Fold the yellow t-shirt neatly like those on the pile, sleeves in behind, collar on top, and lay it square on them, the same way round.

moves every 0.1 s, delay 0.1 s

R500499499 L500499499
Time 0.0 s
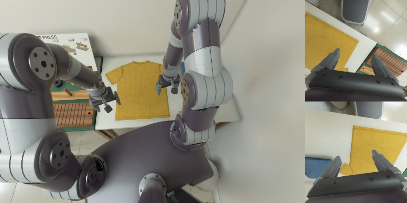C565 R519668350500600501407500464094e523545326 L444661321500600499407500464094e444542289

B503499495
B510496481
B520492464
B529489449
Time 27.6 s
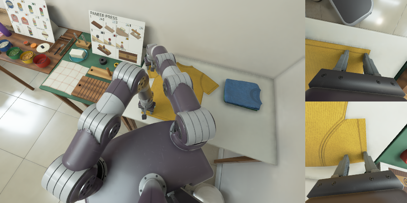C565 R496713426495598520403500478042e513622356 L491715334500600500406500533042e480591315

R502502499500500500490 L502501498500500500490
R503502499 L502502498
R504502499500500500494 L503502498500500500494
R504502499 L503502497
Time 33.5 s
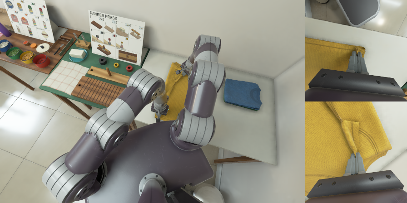C565 R557709407495596529439474575004e550597352 L509713327500600500405500532003e492590307

hold
hold
R500499499499500500509 L500500499
R500499498498500499510 L501500499500500499510
R500499497498500498504 L501500498500500498506
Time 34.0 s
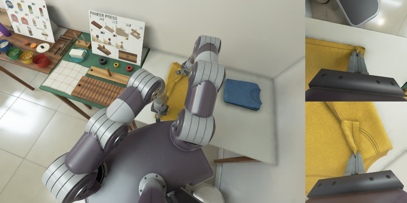C565 R558710407495596528439475576014e550597353 L509713328500600500405500533003e492590307

R501499498497500497500 L501499498500500498509
R501499497496499497500 L502498498500500498500
R501499496496500497515 L503498498500500498508
R501500495496500497500 L504498498499500497500
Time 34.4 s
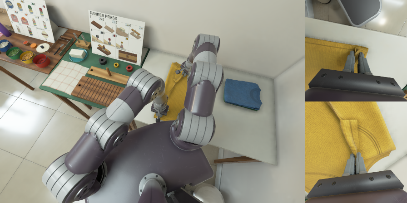C565 R558710406499597523438481576007e549597355 L510713327503600500405503533023e492590307

R502499495495500496514 L504498497499500497503
R503500493495500496500 L505499497499500496500
R504500492496500496500 L506499496499500495500
R505500490496499496500 L507499496498500495500
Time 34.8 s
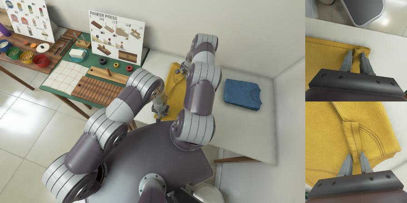C565 R559710404504599516438490577026e548597355 L512712326508600498406508532026e491590307

R506500489496500496500 L508498496498500494500
R507501486496500496500 L509499496498500494500
R507500485496500497500 L509499496498500494500
R508499484497500498500 L511499495498500494500
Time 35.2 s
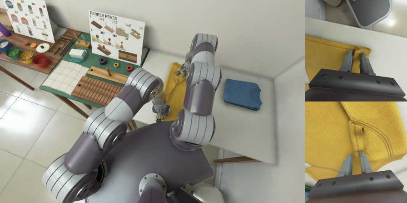C565 R562711399509599510437498577026e548597355 L516712325516599495407517532026e491590308

R509499482 L513499494499501495500
R510499481499500499500 L514499494499501495500
R510499481 L513499494499500495500
R510499484 L511499495499500495500
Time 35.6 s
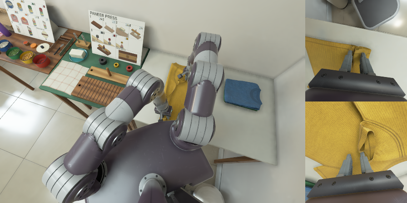C565 R567711392511599508437501578026e551594353 L522712323523597493408524532026e491591307

R509499487 L508499496498500496500
R508496490 L505496498
R507492492501500501503 L503492498500500499503
R506487495502500501500 L502488498
